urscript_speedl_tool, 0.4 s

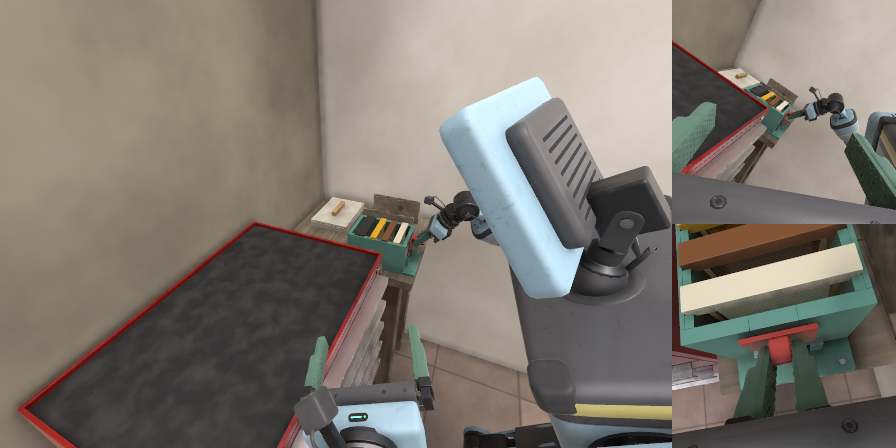R 269 622 864, -56 79 24, 41 0 91, 15. L 33 340 251, 11 7 99, 96 -28 -8, 110. Base. Camera 1523, -1 53 85, 100 2 0

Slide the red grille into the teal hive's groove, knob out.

speedl(in_tool([-0.009, -0.003, 0.014, 0.00, 0.00, 0.00]), a=5) # right
rq_move(255) # right
speedl(in_tool([0.000, 0.000, 0.000, 0.00, 0.00, 0.00]), a=5) # left
rq_move(0) # left
set_base([0.000, 0.000, 0.000])
